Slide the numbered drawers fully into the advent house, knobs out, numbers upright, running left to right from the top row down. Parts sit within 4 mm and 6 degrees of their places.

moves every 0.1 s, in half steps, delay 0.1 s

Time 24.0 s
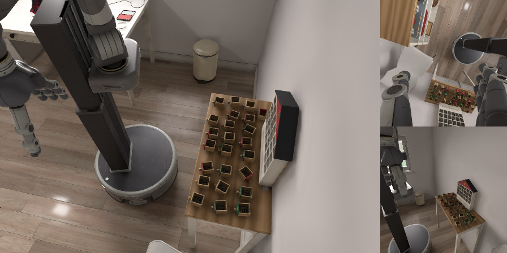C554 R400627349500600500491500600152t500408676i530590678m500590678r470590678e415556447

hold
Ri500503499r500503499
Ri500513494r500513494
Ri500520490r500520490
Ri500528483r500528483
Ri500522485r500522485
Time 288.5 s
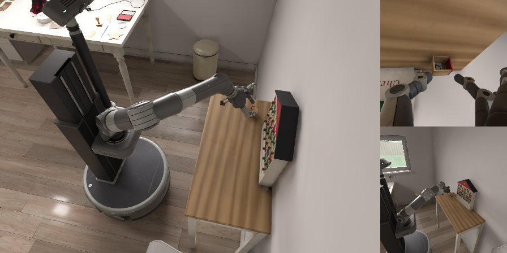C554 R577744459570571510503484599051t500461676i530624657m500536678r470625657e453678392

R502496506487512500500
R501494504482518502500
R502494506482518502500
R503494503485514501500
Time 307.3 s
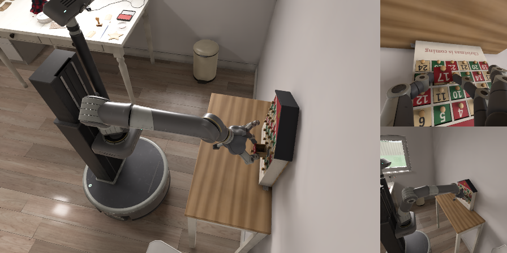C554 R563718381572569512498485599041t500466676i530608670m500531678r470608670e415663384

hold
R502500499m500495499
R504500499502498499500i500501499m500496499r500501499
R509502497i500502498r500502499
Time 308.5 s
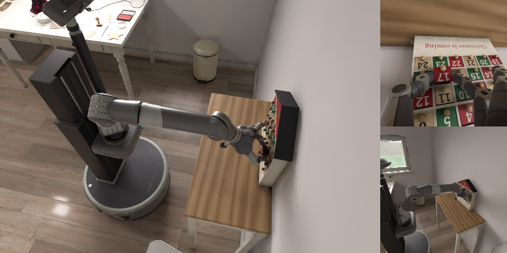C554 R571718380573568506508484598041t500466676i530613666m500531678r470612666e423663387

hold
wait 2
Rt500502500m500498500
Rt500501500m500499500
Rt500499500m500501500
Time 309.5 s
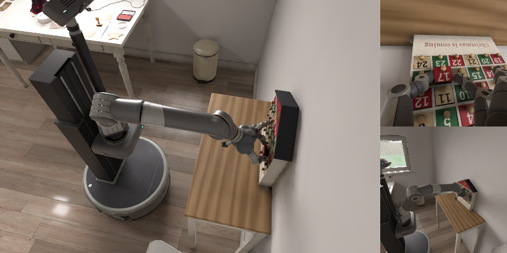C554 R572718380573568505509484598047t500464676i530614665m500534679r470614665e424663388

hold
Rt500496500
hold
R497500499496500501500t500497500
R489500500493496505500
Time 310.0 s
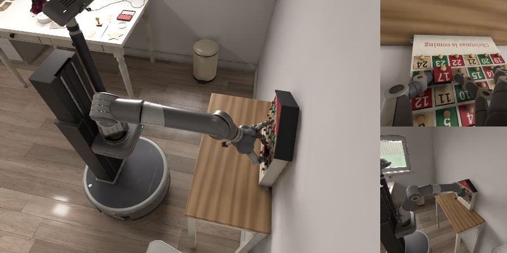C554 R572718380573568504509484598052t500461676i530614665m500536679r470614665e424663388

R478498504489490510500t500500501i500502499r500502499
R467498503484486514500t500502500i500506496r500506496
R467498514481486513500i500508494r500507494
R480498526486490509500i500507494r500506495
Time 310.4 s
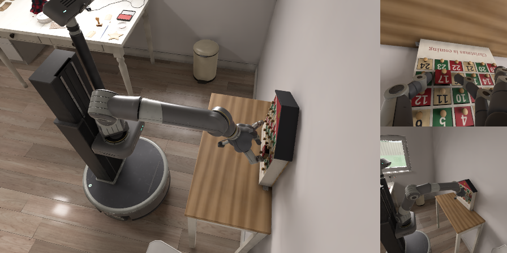C554 R566718380567574503502495600052t500460676i530618663m500536679r470619662e422661390

R495498538492496507500r500504496
R506500540i500503497r500503497
R516498533r500505496
R527500511r500503497
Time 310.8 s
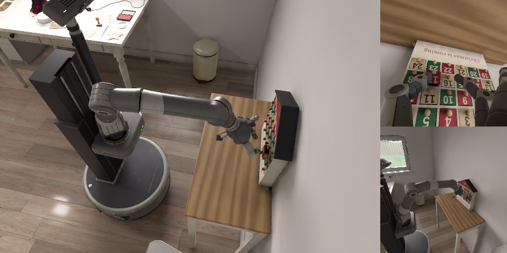C554 R566718388564577500499500600051t500461676i530624658m500536679r470619662e423659395

R535500498
R536502493r500505496
R526502495r500503497
R511502496
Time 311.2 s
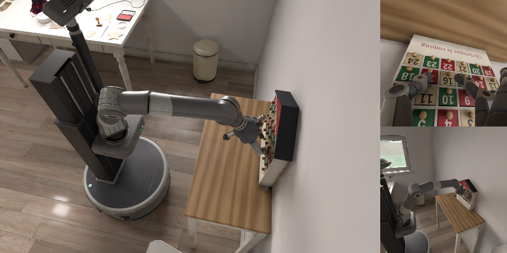C554 R573718388564577501499500600051t500461676i530624657m500536679r470620661e429662394

Rr500505496
Rr500503497
hold
R498498501r500505496
R484498504r500505496
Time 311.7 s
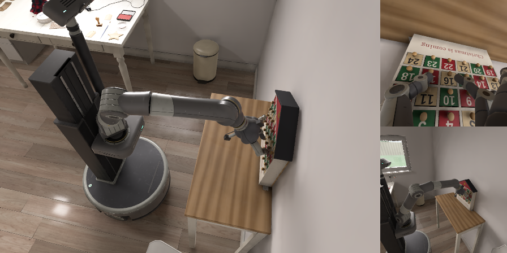C554 R573718388564577500500500600050t500463676i530624657m500536679r470619662e431663394

R462500507t500492500m500506499
R434500507500498500500t500485500m500515499r500504497
R420500501500496500500t500478500m500522500
R421502494500494500500t500474500m500526500
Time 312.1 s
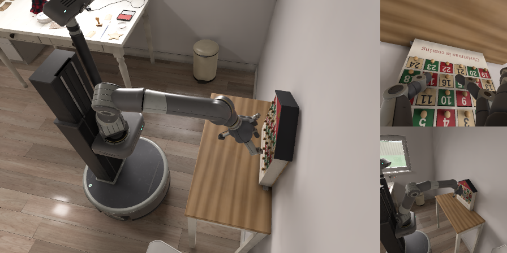C554 R565718389564577501499500600061t500457676i530624657m500541678r470624658e422658396

R431504491501494502500t500472500m500527500
R436504489503494501500t500470500m500527500
R438502486503492501500t500472499m500526499
R438502482500492500500t500482499m500517499
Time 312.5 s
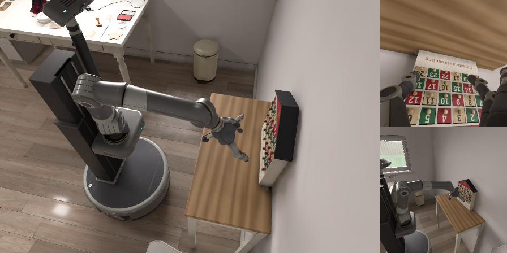C554 R549719388565576503495500600124t500426677i530624657m500574679r470624658e408654400

R440504481500492500500
R438504482501492502500t500497500
R438504480501492502500t500498500e441514466
R445502484501494502500e442520457
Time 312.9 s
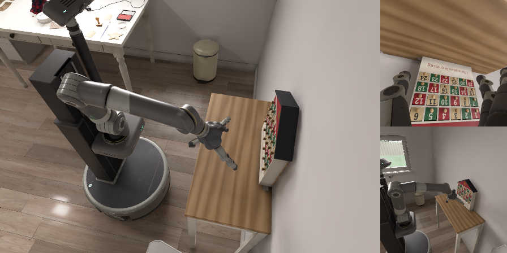C554 R536720384564576507489501599152t500408676i530624657m500591678r470624658e396653400

R459500485503496501500e458516471
R474502492e476508487
R489502498500498500500e490502497
hold
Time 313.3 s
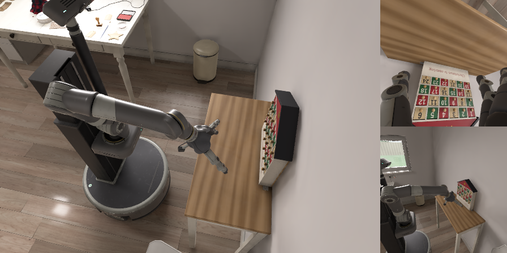C554 R526720381564576509486500599152t500407676i530624657m500591678r470624658e386656394

hold
hold
hold
hold
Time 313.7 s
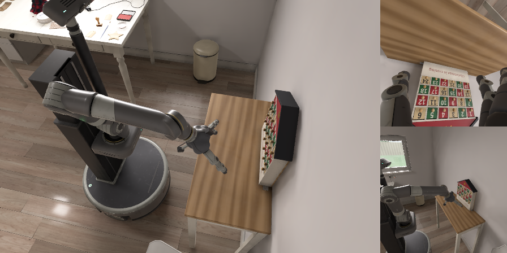C554 R526720381564576510485500599152t500407676i530624657m500591678r470624658e385656393

hold
hold
hold
hold
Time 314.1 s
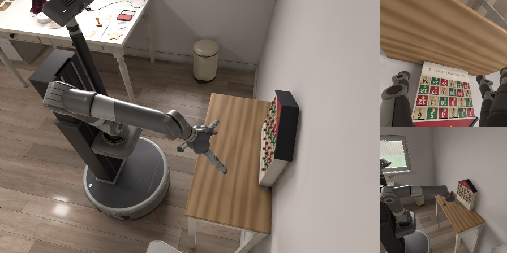C554 R526720381564576510485500599152t500407676i530624657m500591678r470624658e385656393

done
